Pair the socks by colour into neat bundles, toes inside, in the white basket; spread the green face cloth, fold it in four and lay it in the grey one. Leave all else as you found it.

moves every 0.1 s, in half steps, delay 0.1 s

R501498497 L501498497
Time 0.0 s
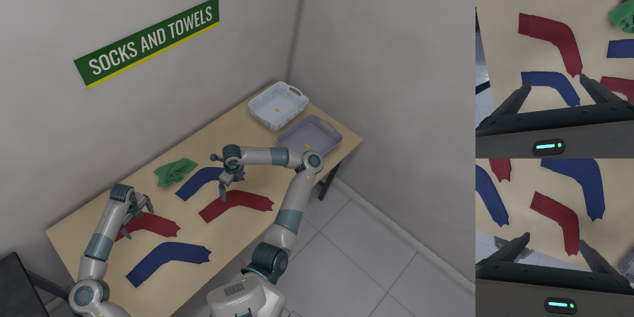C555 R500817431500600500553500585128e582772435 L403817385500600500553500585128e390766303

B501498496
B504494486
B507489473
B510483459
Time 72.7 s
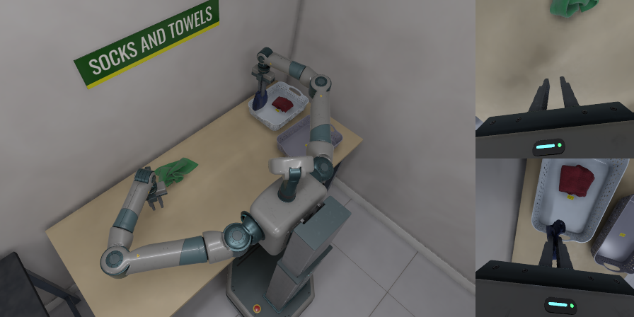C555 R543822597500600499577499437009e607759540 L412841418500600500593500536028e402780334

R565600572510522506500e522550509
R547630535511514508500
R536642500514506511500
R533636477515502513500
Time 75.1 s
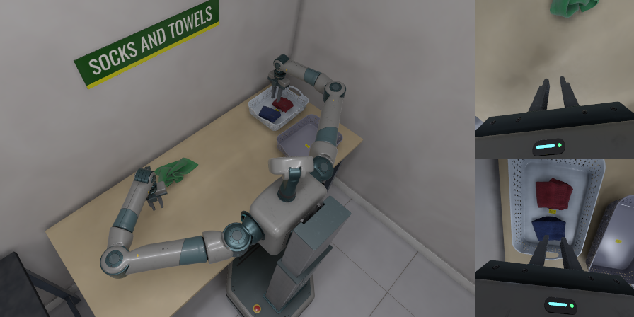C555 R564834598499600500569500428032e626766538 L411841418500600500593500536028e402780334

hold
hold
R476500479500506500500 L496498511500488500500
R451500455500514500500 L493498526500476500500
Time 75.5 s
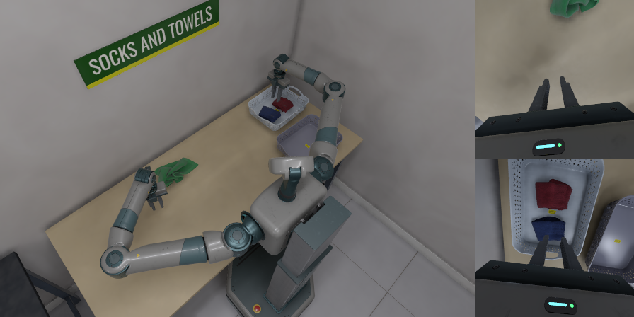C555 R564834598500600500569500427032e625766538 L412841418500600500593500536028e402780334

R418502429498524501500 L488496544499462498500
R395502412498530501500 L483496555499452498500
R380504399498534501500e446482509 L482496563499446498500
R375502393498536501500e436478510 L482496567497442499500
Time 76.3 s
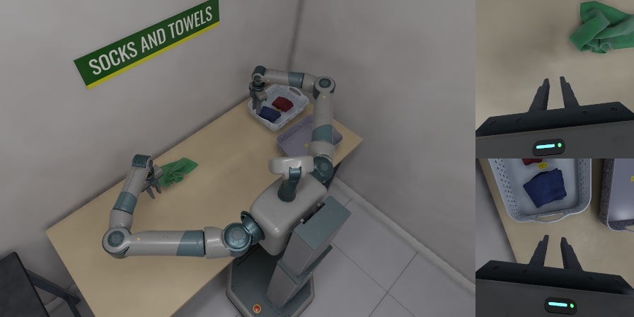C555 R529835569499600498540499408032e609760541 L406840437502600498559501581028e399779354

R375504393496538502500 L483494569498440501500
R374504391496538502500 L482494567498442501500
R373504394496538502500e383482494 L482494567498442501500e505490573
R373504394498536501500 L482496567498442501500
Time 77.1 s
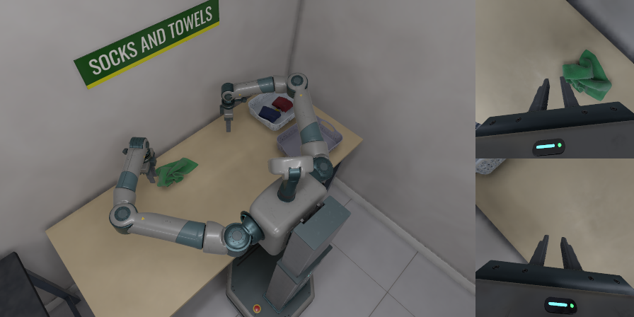C555 R488837536499600496501496400032e573755537 L400839459504600496498504600028e401777377

R375504393496538502500 L483494569496442502500
R376508395498538501497 L483498569496440502500
R376520396497538499497 L480510572496438502500
R380536399497540499500 L479528578497436504500
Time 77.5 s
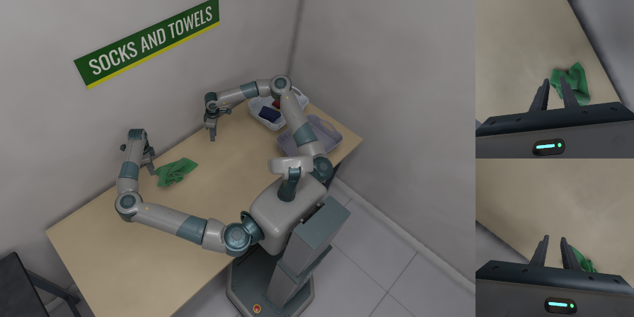C555 R471838522498600495483495402029e558753532 L397839469505600496470506595028e403776386

R387560404497540499500 L479554584497434504500
R401578413498542501500 L478576585497434504500
R421584432498536501500e406548451 L482580576497442504500
R444576450498528501500e429544462 L486574561497454504500
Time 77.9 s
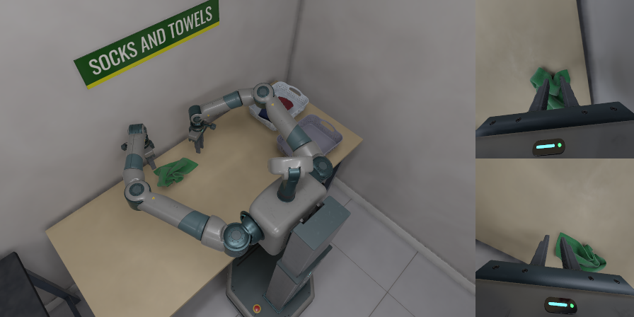C555 R451850506498600494459494409029e535760522 L393850484506600495435508576028e410781404

R467550470501518502500e456530475 L493548539500470504500
R485524483501510502500 L496526520
R496508493
hold
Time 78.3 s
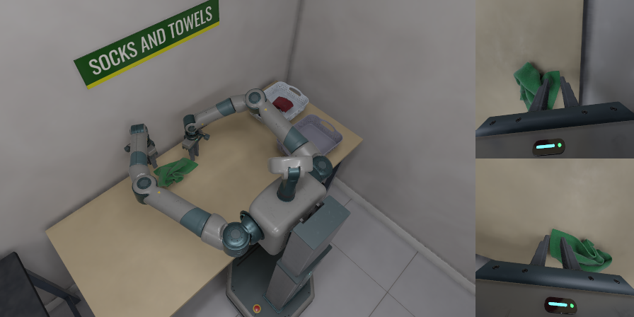C555 R447856502497600494452494412029e529762519 L391856489505600495426507567028e413785410

hold
hold
R502526499500502500500 L504526500
R502552499500506500500 L506554504
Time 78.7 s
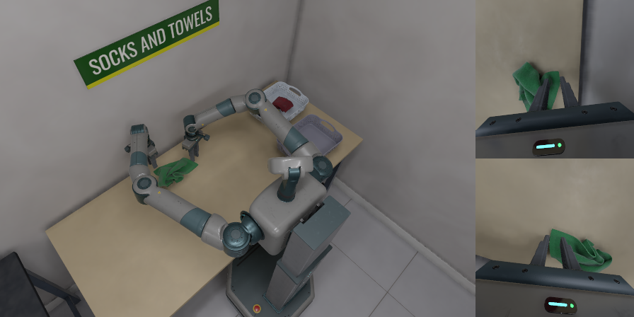C555 R447856502497600494452494412029e529763519 L391856489505600496426506566028e413785410

R502576499500508500500 L508578503
R500582500499508503500 L506584504
R502572499 L505572502500502500500
R503556496 L506556499
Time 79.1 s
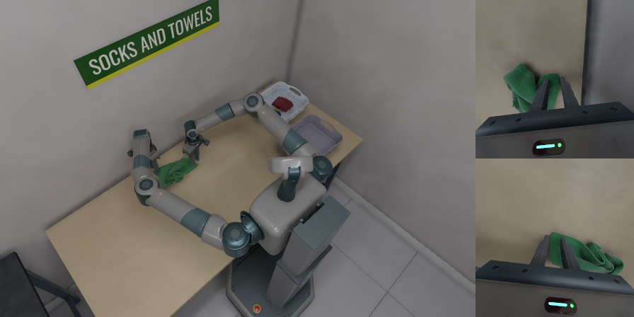C555 R446868502497600494449493414029e528769519 L392868489505600495426507566028e414790411

R502534495 L508532498
R498516492500500500493 L511516495500500500493
R497506490 L512506492
R496506488500500500486 L512508492500500500490
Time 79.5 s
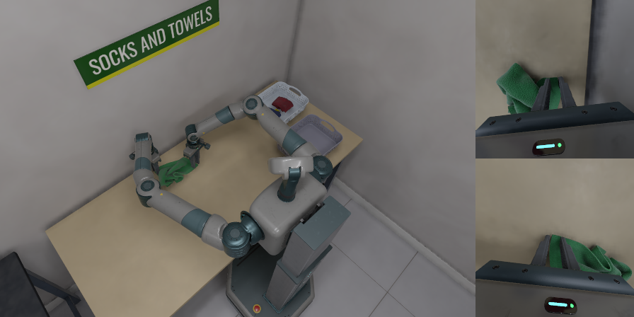C555 R446873501496600494448493415022e527773519 L392873489505600495426507567022e414794411

R496506488 L511508490
R496508488500500500493 L511508490500500500494
R496506488499500498493 L511508490500500500494
R496508488499500498495 L509510491
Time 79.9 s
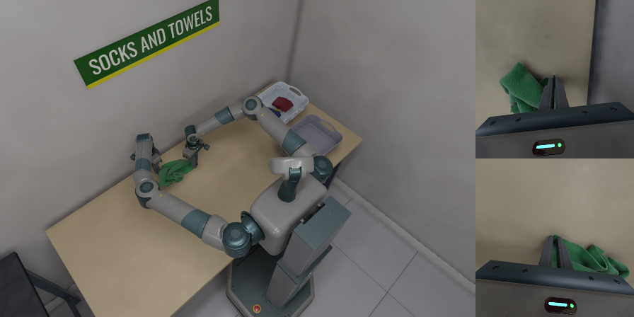C555 R445873500496600494448493415009e526773518 L394873488505600496426507567004e413794410

R497508490499500498495 L507508492
R499508494
R500506496
R502502499500498500500 L505502497
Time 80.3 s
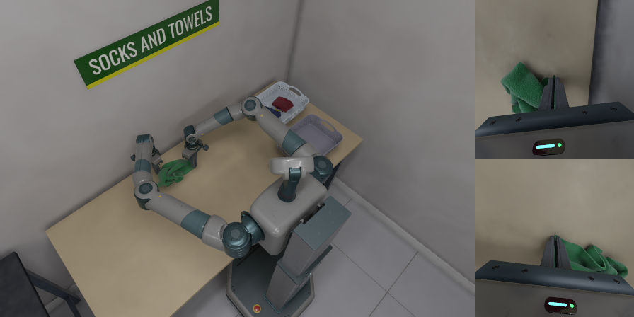C555 R445873499496600494448493415005e525773517 L395873488505600496426506567004e412794408

R507480510502492499490 L512482501501500502500
R513454522504482498500 L519454506502500504500
R523416542508472498500 L528418515503502505500
R531386554510462497500 L535386521505502506500
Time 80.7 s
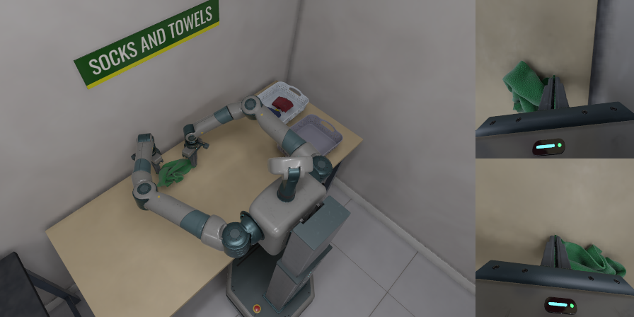C555 R446868502498600495454495411004e527770518 L396868489504600497426505567004e412791407

R538372566510454497500 L542370526505502506500
R542370575507448496500 L546368529505502506500
R544374583504444498500 L548372534
R545378589501440497500e554454522 L552378537501502502500e529432539
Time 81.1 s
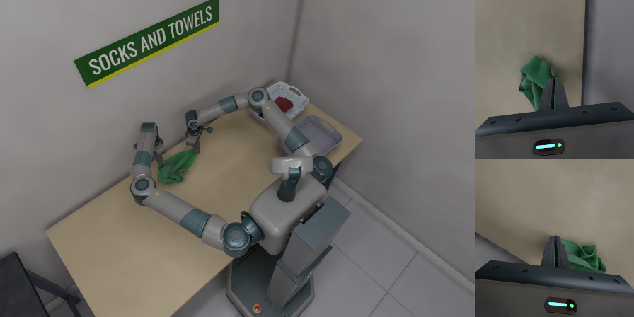C555 R451850512499600499475499403004e533762521 L402850492501600500427501568004e412783407

R548380592502438499500 L555380538500504500500
R548382592502436499500 L556382537
R549382594502434499500 L555382538500504500500
R549384594500434500500 L555382538
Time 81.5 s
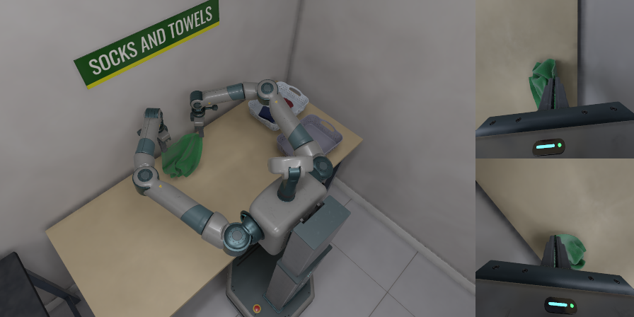C555 R459829528500600500513500401004e544752526 L411829499500600500428500569004e417769414

R549384594500434500500 L555382538500504500500
R549384594500434500500 L555384538
R549384594502434499500 L555384535
R547388589502436499500 L553388534500504500500
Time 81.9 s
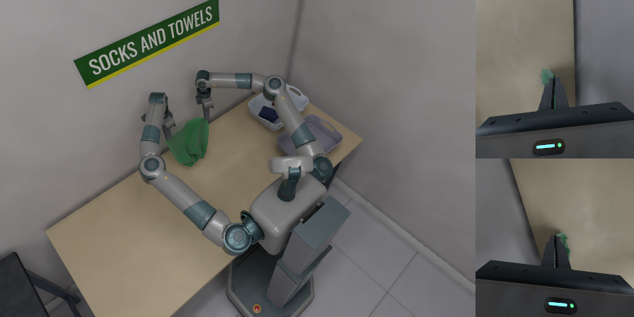C555 R465813542499600499543500410004e549749527 L418813505500600500429500570004e422762420

R540404576502446499500 L546402529
R532424560502456499500 L536424522
R521452537502472499500 L524452513
hold
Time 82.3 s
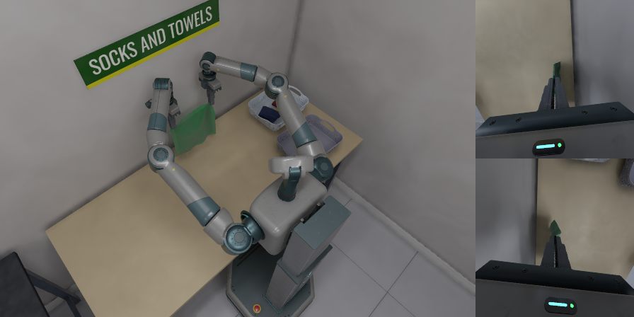C555 R471799554500600499567500426004e551745527 L425799510500600500430500571004e431753427

R504488504
L501496497
hold
hold
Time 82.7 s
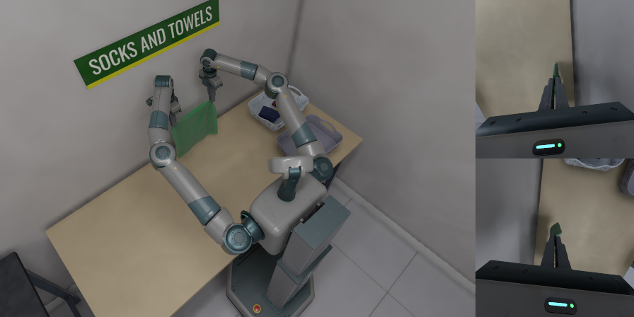C555 R472797555500600500570500428004e551745526 L426797510500600500430500572004e434752428

L503498496
hold
R500498496
hold
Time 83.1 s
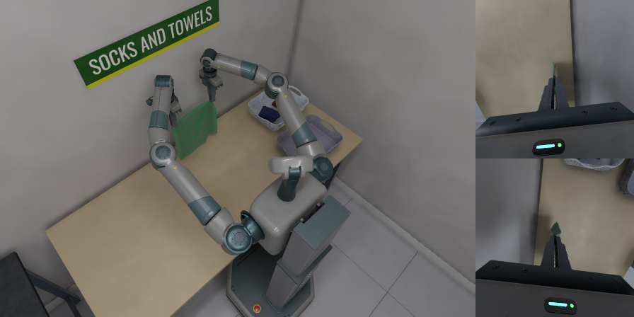C555 R472797555500600500570500428004e551745526 L426797510500600500430500572004e434752428

hold
R502498495
R506510490 L505510493
R515536481 L513536482
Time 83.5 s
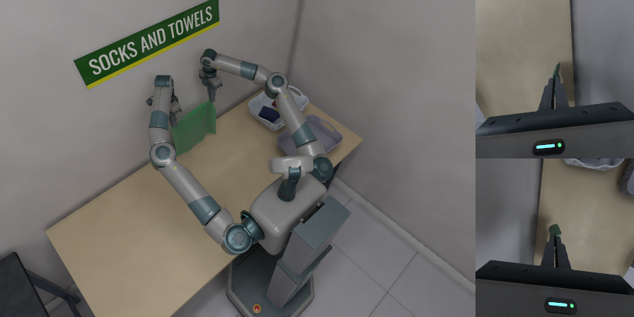C555 R472797555500600500570500428004e551745526 L426797510500600500430500572004e433752428

R530558467e545516527 L528560466501500502500
R548568449498498501500 L546568445
R566562431 L563562430
R578548419 L576550419
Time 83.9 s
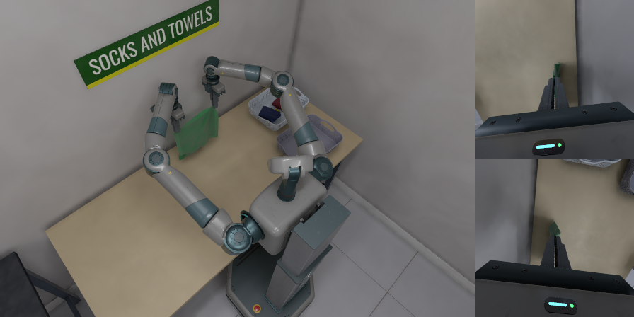C555 R476806550500600500570500429004e558746530 L430806505499600500430499572004e427755423

R582544414 L582546414
R584550413500500500500 L583550411500500500500e458522447
R580566415501500502500 L582568414503500501500e461526450
R580588418504500503500e573524521 L577590417504500503500
